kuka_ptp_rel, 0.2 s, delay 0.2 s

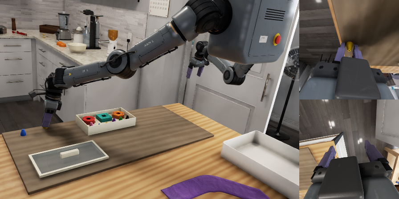R joints 22 3 20 89 -22 -99 1, 567 -378 184, 20 -5 -98, 0 -100 5, 94. L joints 36 32 2 31 -26 -60 -101, 542 621 37, 7 24 -97, -96 27 0, 28. Torso joints 621. Base. Camera -602 975 608, 72 -61 -34, -61 -78 11

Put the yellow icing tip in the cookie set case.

L: PTP_REL {A1 0.14, A2 -0.03, A3 -0.07, A4 -0.33, A5 0.18, A6 0.19, A7 -0.18}
L: GRIP(34.7)
